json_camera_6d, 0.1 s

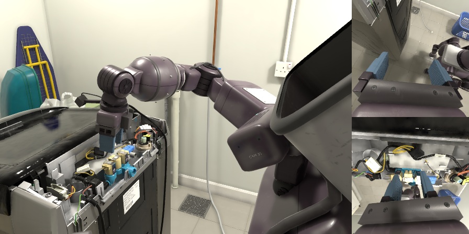R -176 69 742, -16 90 40, 17 -37 91, 44. L -95 267 364, 8 30 95, 98 12 -12, 94. Camera 448, 1 -93 -37
{"right": {"position": [-0.176, 0.069, 0.742], "rotation": [-0.972, -0.216, 0.095, 0.172, -0.373, 0.912], "gripper": 0.044}, "left": {"position": [-0.095, 0.267, 0.364], "rotation": [0.155, -0.946, 0.286, 0.985, 0.125, -0.123], "gripper": 0.094}}

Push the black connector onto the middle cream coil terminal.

{"right": {"position": [-0.175, 0.069, 0.743], "rotation": [-0.972, -0.217, 0.095, 0.173, -0.372, 0.912], "gripper": 0.044}, "left": {"position": [-0.095, 0.267, 0.364], "rotation": [0.155, -0.946, 0.286, 0.985, 0.125, -0.123], "gripper": 0.094}}
